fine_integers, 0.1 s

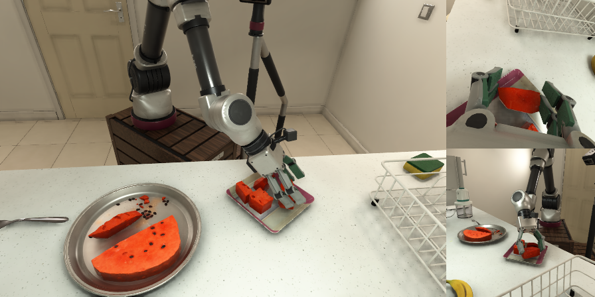R 364 572 964, -28 63 -73, 91 41 1, 78. Camera 843 691 1412, -65 -46 -60, -61 79 5
36373,57239,96358,-13247,-20657,-5385,7819

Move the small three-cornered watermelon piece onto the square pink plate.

36339,57162,95270,-13265,-20673,-5408,7203
